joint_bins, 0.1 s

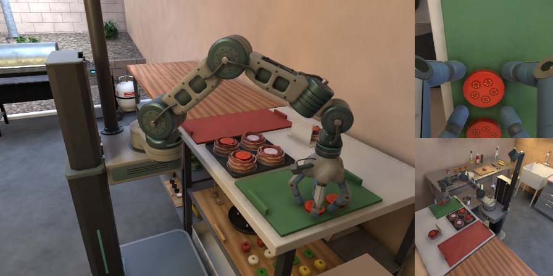R joints 85 -44 39 83 0 58 -86, 419 -463 32, 0 0 -100, 70 71 0, 67, tips 0 -43 157, 42 0 157, 0 43 157, -42 0 157. Torso joints 583. Base. Camera -99 -903 527, 35 83 -44, 92 -39 1

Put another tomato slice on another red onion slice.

128 128 129 128 128 127 128 102 128 129 128 128 128 128 128 128 128 128 128 128 128 128 128 128
